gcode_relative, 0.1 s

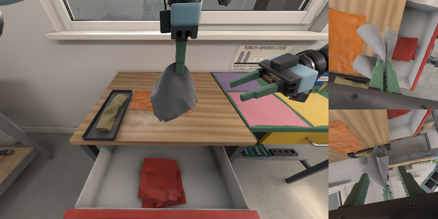R 519 -211 977, 1 89 -46, -100 2 0, 57. L 539 -40 1031, 0 -3 -100, -100 4 0, 4. Base. Head 0 42. Camera 247 0 1147, 74 0 -67, 0 -100 0

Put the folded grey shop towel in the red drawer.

T1 G91 G1 X1.0 Y7.1 Z-1.8 A-1.0 B0.0 C0.0 S53.5
T2 G91 G1 X0.0 Y0.0 Z0.0 A0.0 B0.0 C0.0 S0.0
